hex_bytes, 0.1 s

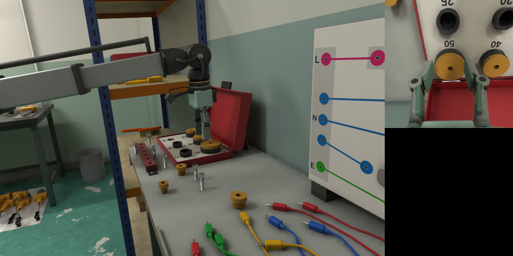R 14 228 776, 0 100 1, -32 -1 95, 49. Camera 310, -2 26 97, 100 8 0

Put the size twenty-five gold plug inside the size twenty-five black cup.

8286CF8008008008007E8
